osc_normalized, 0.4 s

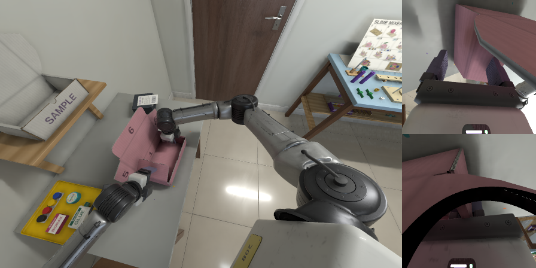R 546 -214 20, 0 -1 -100, 45 -89 1, 13. L 442 -7 88, 24 -47 -85, 38 -76 53, 80. Base. Camera 206 -52 640, 34 -39 -85, -75 -66 0

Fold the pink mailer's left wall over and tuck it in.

[0.000, 0.000, 0.000, 0.000, 0.000, 0.000, 0.74, 0.065, -0.129, -0.260, 0.199, 0.090, 0.003, 0.00, 0.000, 0.000, 0.000]
